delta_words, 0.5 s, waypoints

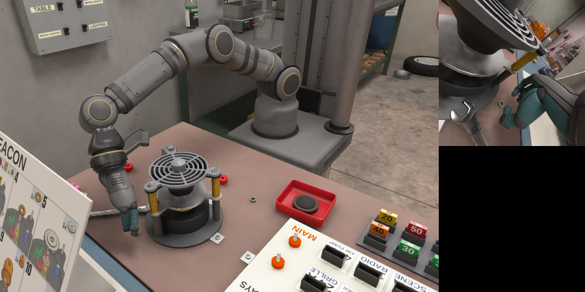R -173 444 443, 0 100 0, 39 0 -92, 14, tips 14 21 90, 14 58 91, 5 37 62. Base. Camera 470, -1 52 85, 100 2 0

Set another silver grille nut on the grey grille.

R right 2 down 29 open 1t500500500i499500500m500500500 B500500500
